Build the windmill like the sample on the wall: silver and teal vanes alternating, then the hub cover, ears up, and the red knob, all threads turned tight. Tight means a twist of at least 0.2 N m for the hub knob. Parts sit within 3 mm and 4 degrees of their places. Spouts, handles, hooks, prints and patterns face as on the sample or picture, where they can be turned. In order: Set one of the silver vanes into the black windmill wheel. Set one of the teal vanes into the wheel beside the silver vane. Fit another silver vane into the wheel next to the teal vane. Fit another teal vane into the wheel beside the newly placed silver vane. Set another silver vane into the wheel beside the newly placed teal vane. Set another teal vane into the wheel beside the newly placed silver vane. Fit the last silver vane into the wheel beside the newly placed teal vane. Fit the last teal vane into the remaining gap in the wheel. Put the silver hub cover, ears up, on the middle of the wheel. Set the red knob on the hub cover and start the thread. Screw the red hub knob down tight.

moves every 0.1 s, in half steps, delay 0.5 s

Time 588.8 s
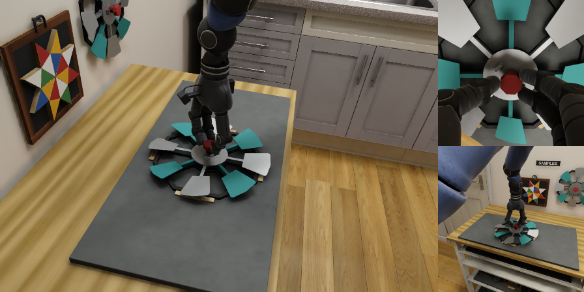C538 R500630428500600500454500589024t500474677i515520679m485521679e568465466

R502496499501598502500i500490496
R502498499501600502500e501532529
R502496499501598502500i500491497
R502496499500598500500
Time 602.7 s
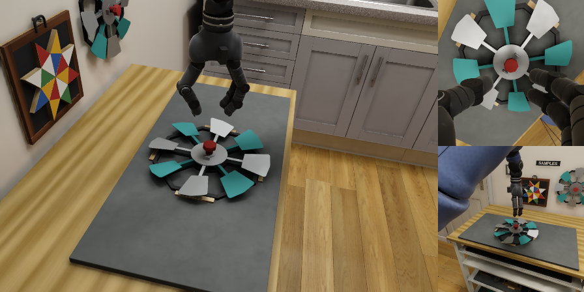C538 R500606429500600500595500532048t500464676i515534678m485535678e584466478

hold
hold
hold
hold
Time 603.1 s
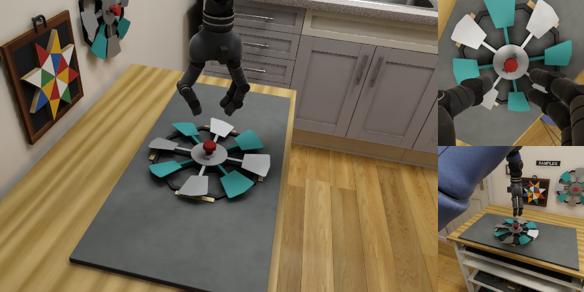C538 R500606429500600500595500532048t500464676i515534678m485535678e584466478

hold
hold
hold
hold
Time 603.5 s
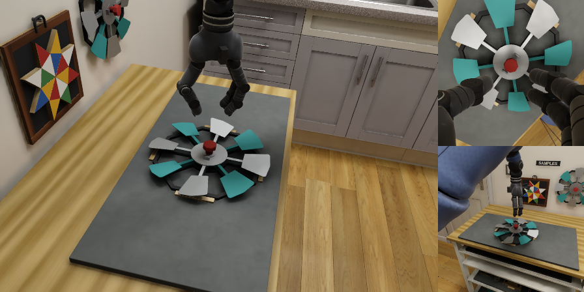C538 R500606429500600500595500532048t500464676i515534678m485535678e584466478

done
